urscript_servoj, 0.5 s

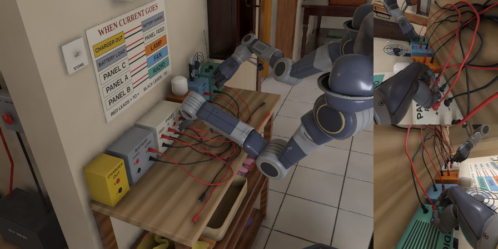R joints 26 62 31 33 26 -94 -147, 652 -404 70, 66 3 -75, -5 100 0, 1, tips 17 35 107, 19 57 108, 7 46 63, -10 43 55, -22 42 51. L joints -28 41 20 68 21 -69 -96, 633 -33 65, 61 0 -80, 0 100 0, 1, tips 17 -36 106, 19 -59 108, 7 -46 62, -10 -43 55, -22 -42 50. Torso joints 553. Base. Camera 61 919 757, 43 -74 -52, -88 -46 -7
servoj([0.4564, 1.0795, 0.5383, 0.5718, 0.4524, -1.6338, -2.5741]) # right
rq_move(252) # right
set_thumb([0.017, 0.035, 0.107]) # right
set_index([0.019, 0.057, 0.108]) # right
set_middle([0.007, 0.046, 0.063]) # right
set_ring([-0.010, 0.043, 0.055]) # right
set_little([-0.022, 0.042, 0.051]) # right
servoj([-0.4874, 0.7128, 0.3502, 1.1916, 0.3601, -1.2019, -1.6726]) # left
rq_move(252) # left
set_thumb([0.017, -0.036, 0.106]) # left
set_index([0.019, -0.059, 0.108]) # left
set_middle([0.007, -0.046, 0.062]) # left
set_ring([-0.010, -0.043, 0.055]) # left
set_little([-0.022, -0.042, 0.050]) # left
set_torso([0.553])
set_base([0.000, 0.000, 0.0000])

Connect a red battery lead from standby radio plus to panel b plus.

servoj([0.4557, 1.0802, 0.5374, 0.5702, 0.4522, -1.6340, -2.5744]) # right
rq_move(255) # right
set_thumb([0.020, 0.056, 0.094]) # right
set_index([0.023, 0.038, 0.095]) # right
set_little([-0.022, 0.042, 0.050]) # right
servoj([-0.4643, 0.7684, 0.3475, 1.1169, 0.3533, -1.2186, -1.6656]) # left
rq_move(254) # left
set_thumb([0.018, -0.045, 0.101]) # left
set_index([0.020, -0.050, 0.103]) # left
set_middle([0.007, -0.045, 0.062]) # left
set_little([-0.021, -0.042, 0.051]) # left
